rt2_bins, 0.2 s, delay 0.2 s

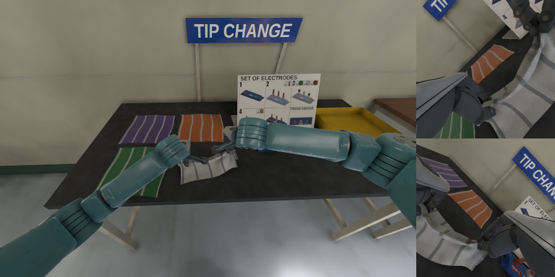R 543 -76 120, 10 1 -99, 99 9 10, 0, tips 15 41 123, 22 50 126, 6 50 124. L 539 86 56, 6 0 -100, -100 -7 -6, 0, tips 15 -31 124, 22 -45 124, 4 -46 124. Base. Head 0 43. Camera 155 0 537, 73 0 -68, 0 -100 0

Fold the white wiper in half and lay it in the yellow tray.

0 128 128 128 128 128 128 255 128 128 128 128 128 128 128 128 128 128 132 138 130 125 128 255 128 128 128 128 128 128 128 128 128 128 128 128 128 128
